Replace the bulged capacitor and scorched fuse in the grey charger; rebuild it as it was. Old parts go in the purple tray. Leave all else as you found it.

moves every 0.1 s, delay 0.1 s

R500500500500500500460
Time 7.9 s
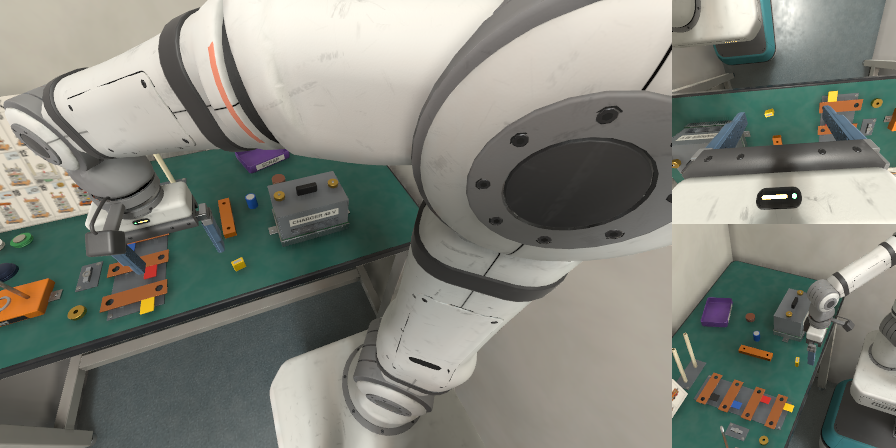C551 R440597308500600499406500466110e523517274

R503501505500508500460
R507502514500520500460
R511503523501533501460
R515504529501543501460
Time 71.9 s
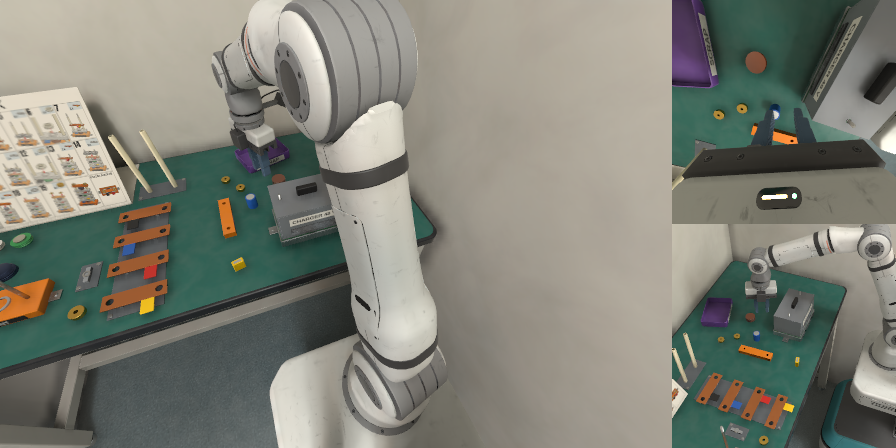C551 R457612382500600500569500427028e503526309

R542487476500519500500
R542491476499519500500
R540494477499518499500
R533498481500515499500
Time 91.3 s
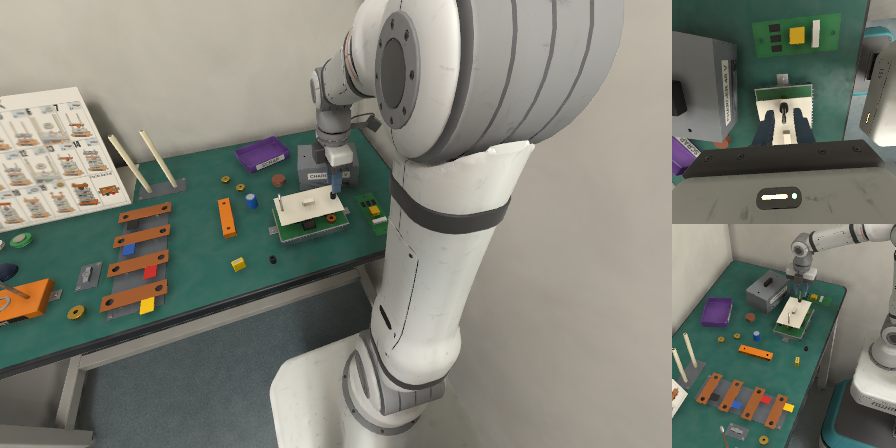C551 R500617372500600499533500406027e521518290

R499502500
hold
hold
R500505500
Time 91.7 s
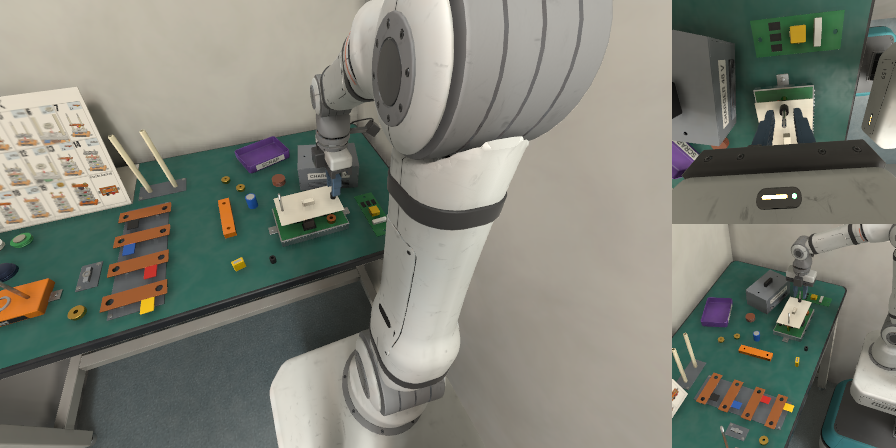C551 R500619372500600500533500406027e520519292

R500511499
R500514499
R499513500
R499508500
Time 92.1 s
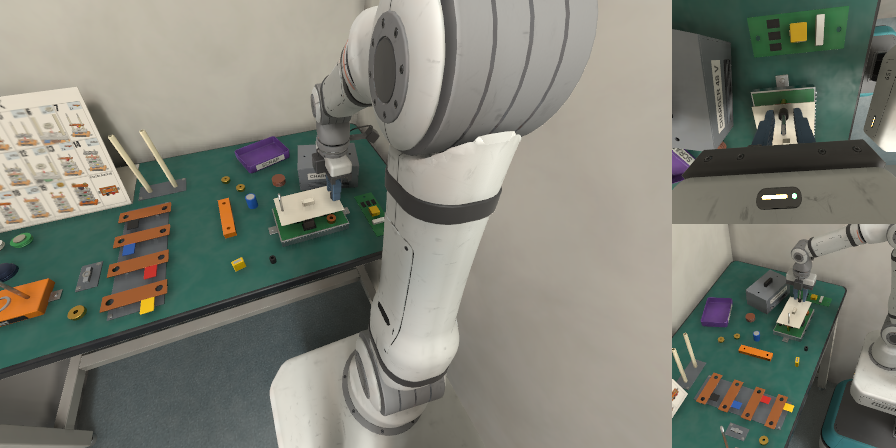C551 R500623372500600500533500406027e520519293

hold
hold
R501499500500500500473
R500500500
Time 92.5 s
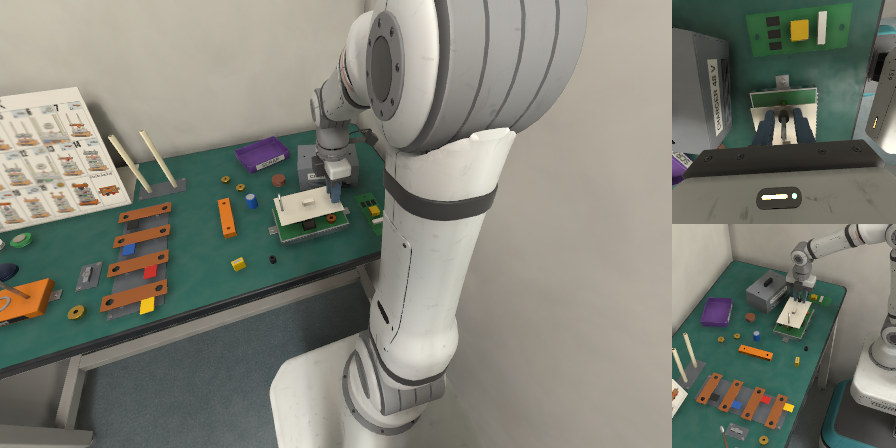C551 R500625372500600500533500406027e520519294

R500500500
hold
hold
hold
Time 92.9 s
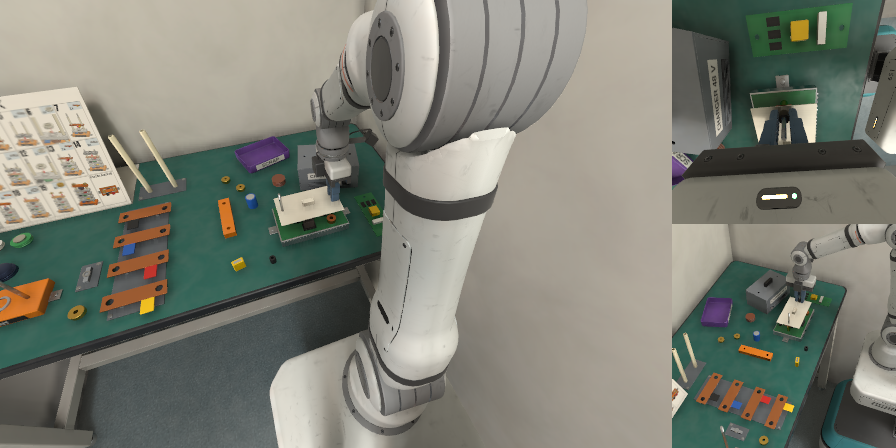C551 R500625372500600500533500406014e520519294

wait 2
R500492500
R500482500
R500468500
R500457500
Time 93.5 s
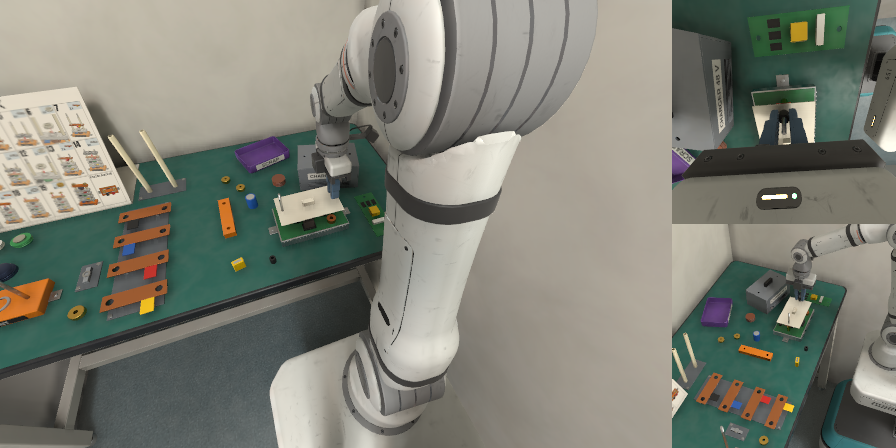C551 R500621372500600500533500406014e520519292

R501451498
R502454493
R506479481
R510508470
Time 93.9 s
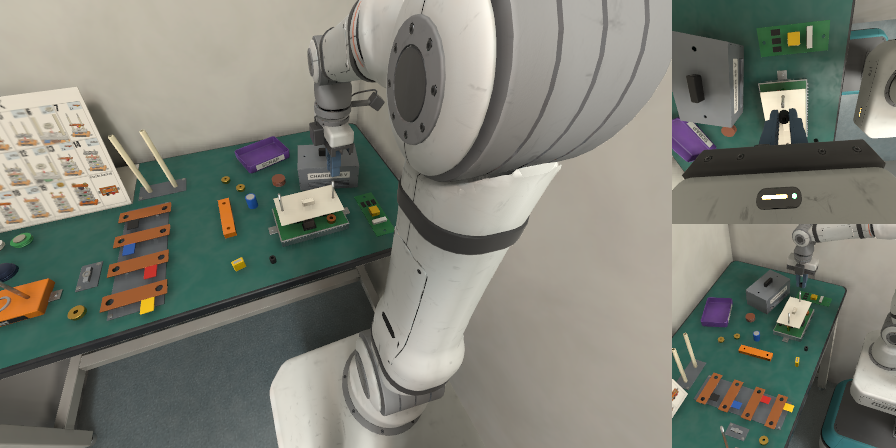C551 R500602370500600500534500406014e522517284

R512529466
R511537467
R510541468
R510542470
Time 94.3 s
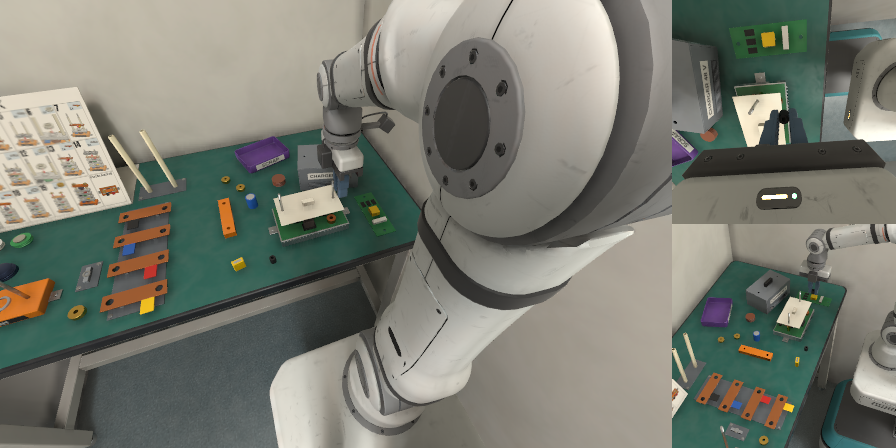C551 R504611357500600500534500406014e525517274

R508544475
R506546481
R504542489
R502534496
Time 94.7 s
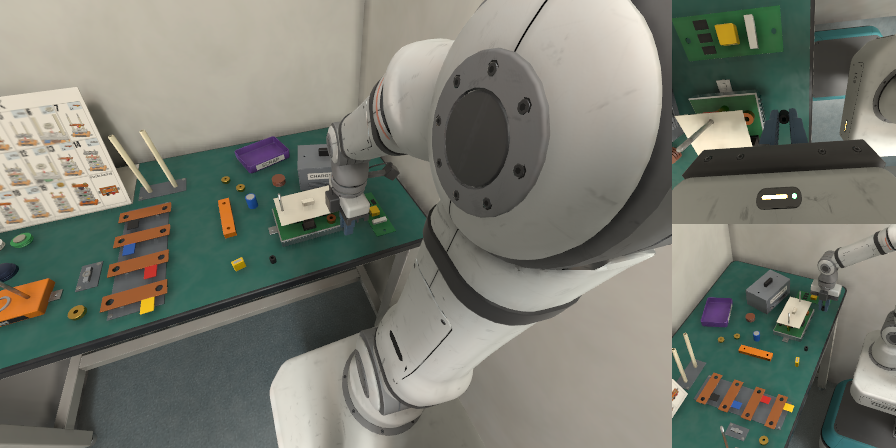C551 R508630346500600500533500406014e525517273

R500524499
R500515500
R500507500
R500502500
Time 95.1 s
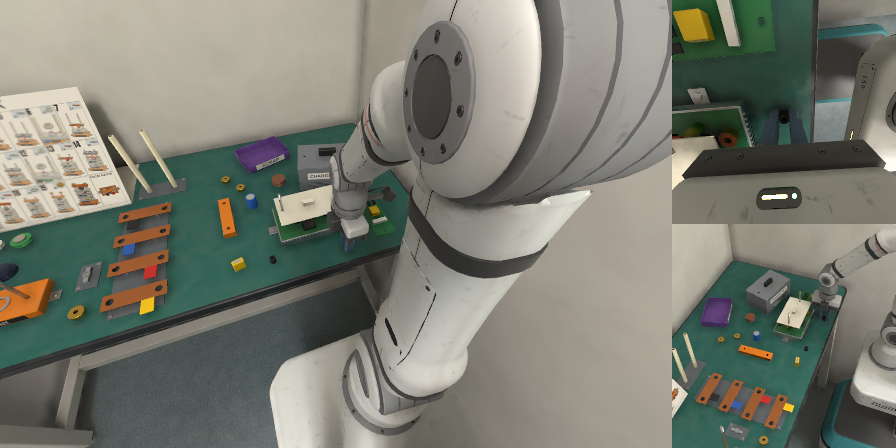C551 R508641345500600500533500406014e523517281

hold
hold
R500502500500500500513
hold
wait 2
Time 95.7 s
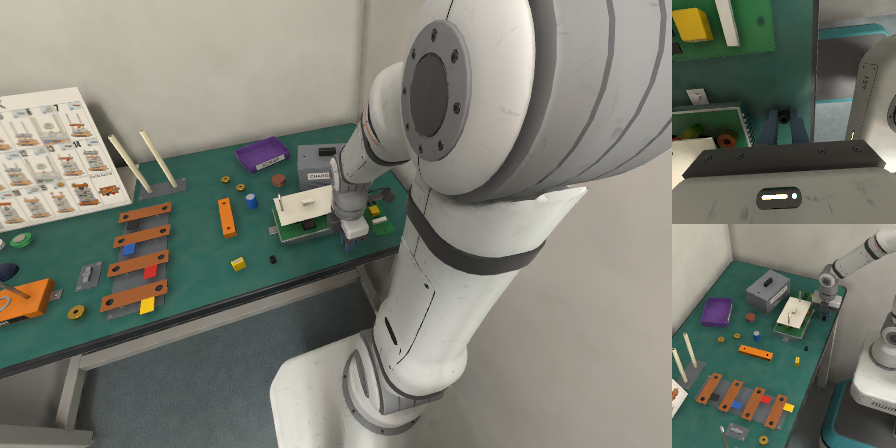C551 R508642345500600500533500406021e523517281

hold
hold
R500493500
R500480500
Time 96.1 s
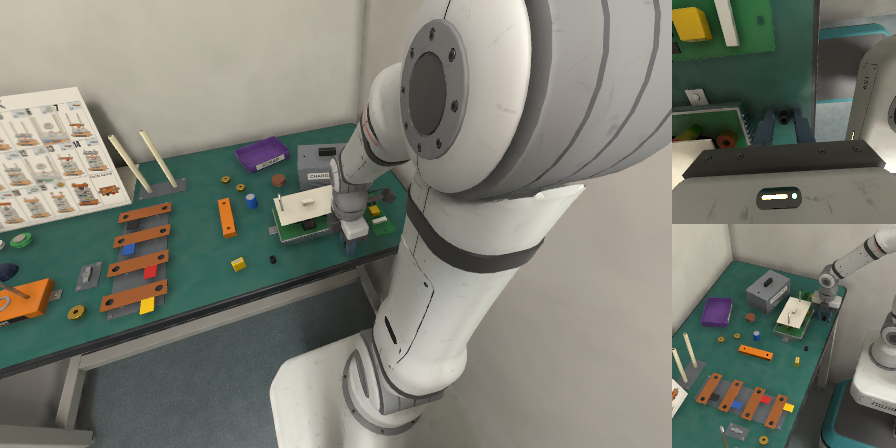C551 R508642345500600500533500406027e523517281

R497467503
R492458507
R482459516
R471469525
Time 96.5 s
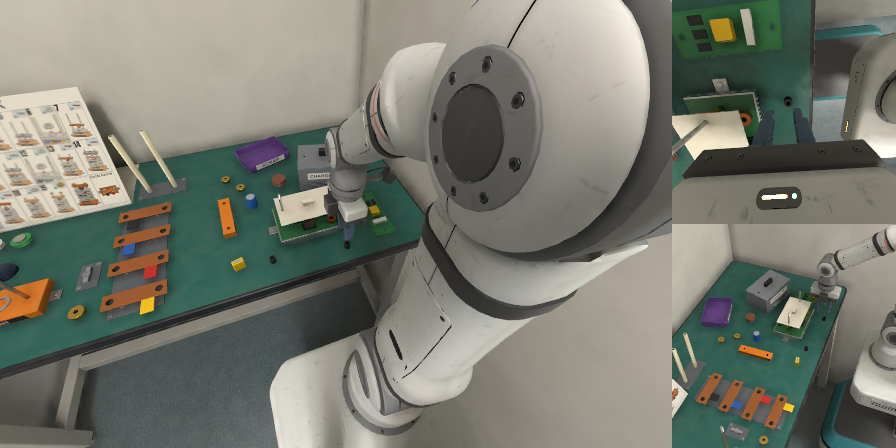C551 R506627347500600500533500406027e525517273

R463481532
R460489534
R464494531
R471499525
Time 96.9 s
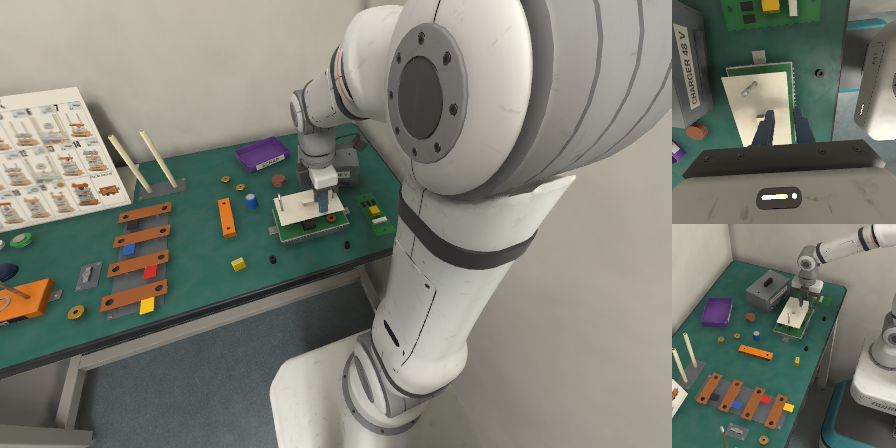C551 R491619360500600500533499406027e522517282

R481501516
R492501507
hold
hold
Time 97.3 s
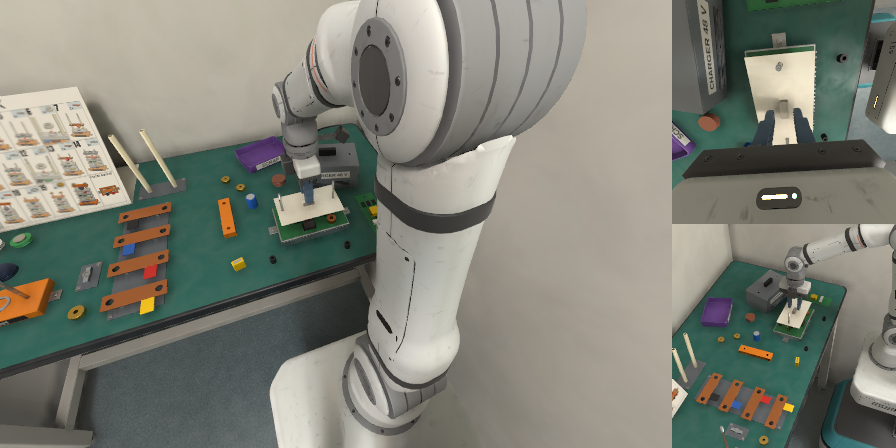C551 R484619366500600499533499406027e517519291

hold
R500506499
R500511499
R500513500
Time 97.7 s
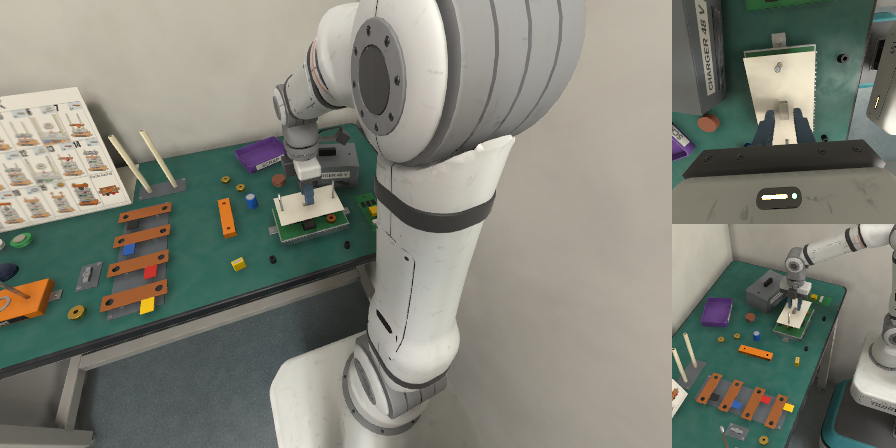C551 R484621366500600500533500406027e517519291

R500511500
hold
R500502500
hold
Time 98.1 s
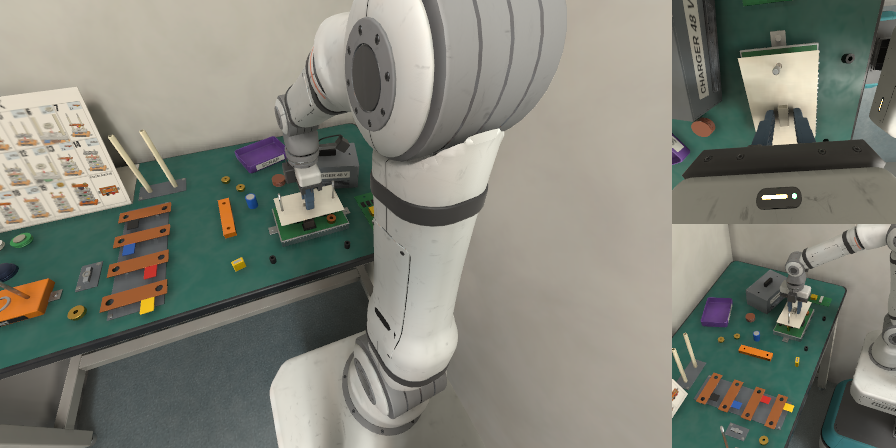C551 R484625366500600500533500406027e516519293

R500500500500500500473
hold
hold
hold
hold
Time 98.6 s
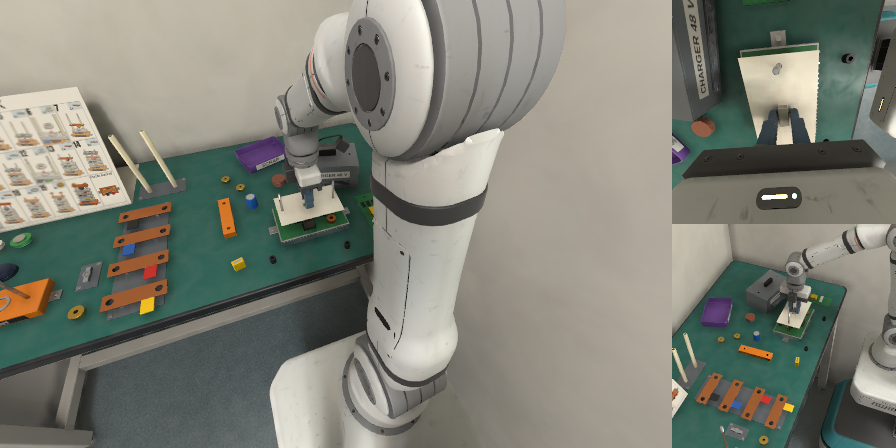C551 R484625366500600500533500406014e516519293

hold
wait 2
R500492500
R500482500
R501468500
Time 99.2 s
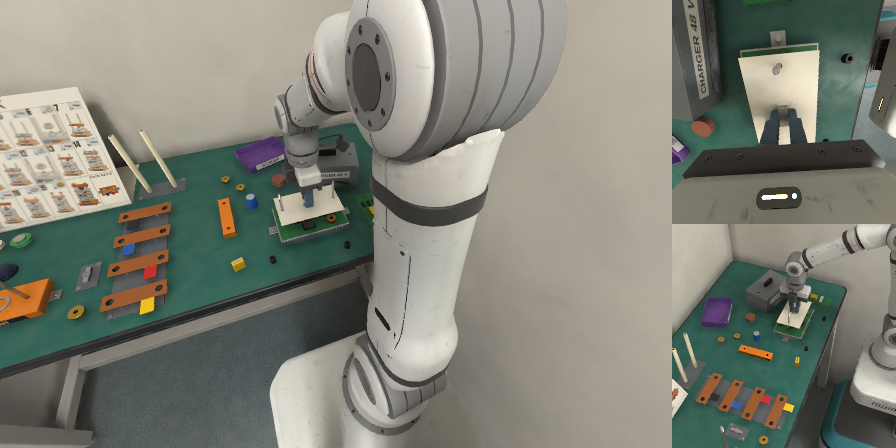C551 R484624366500600500533500406013e517519292

R501456500
R500448501
R500448504
R501454516500501500500
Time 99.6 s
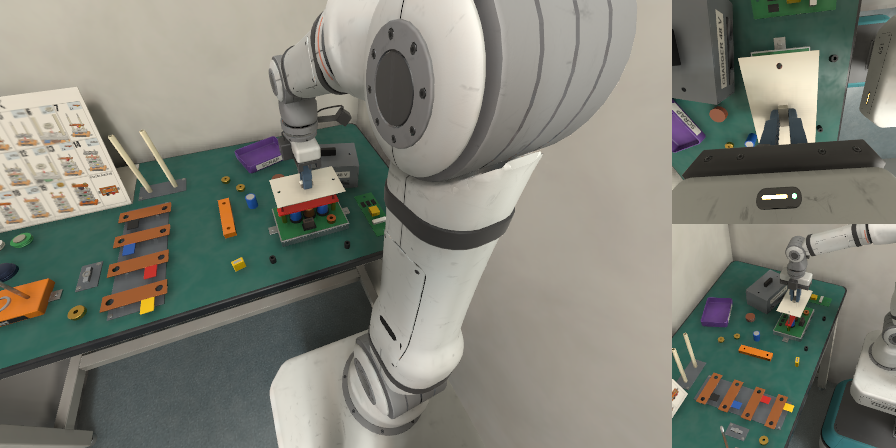C551 R484606366500600500533500406013e519518286

R503463529500503500500
R504482542500504500500
R504499550500505500500
R504510553500505500500
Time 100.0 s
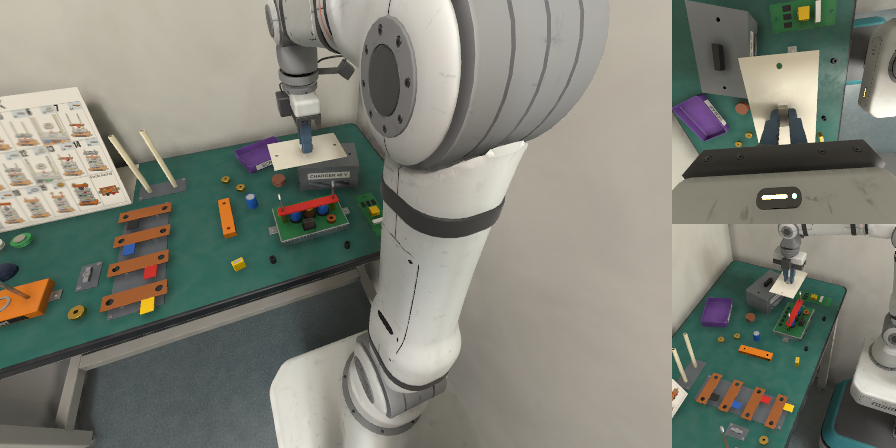C551 R485591377500600500530500405013e518519292

R505513553500505500500
R505514552501505500500
R505515552501505500500
R504515551501505500500
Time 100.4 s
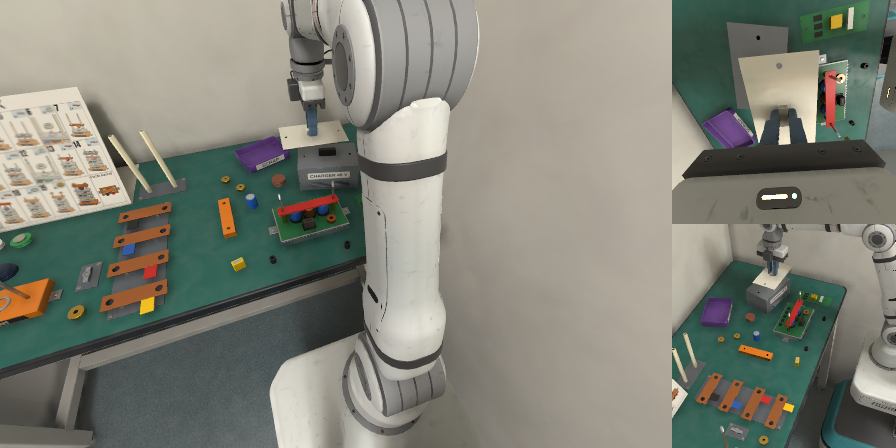C551 R487595400500600499523499403013e513525312

R504514552501505500500
R504514552501505500500
R505516551500505500500
R504520549500505500500
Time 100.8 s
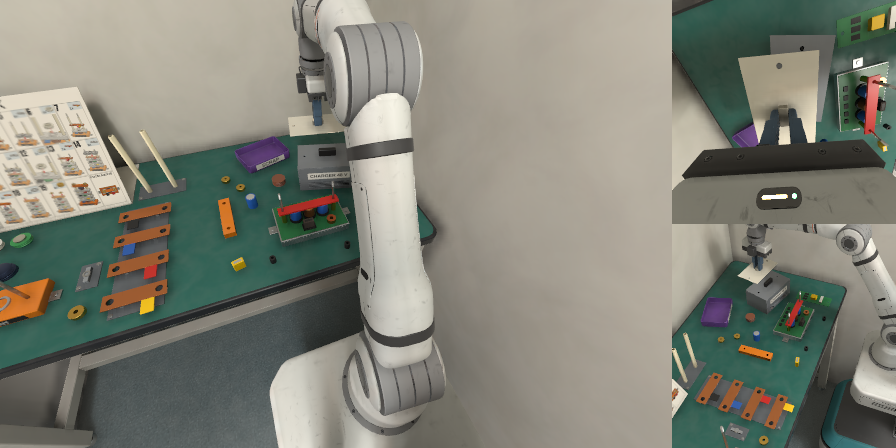C551 R489601422500600500516500401013e511537332

R504525546501505500500
R503534536501503500500
R502543524501502500500
R501549513
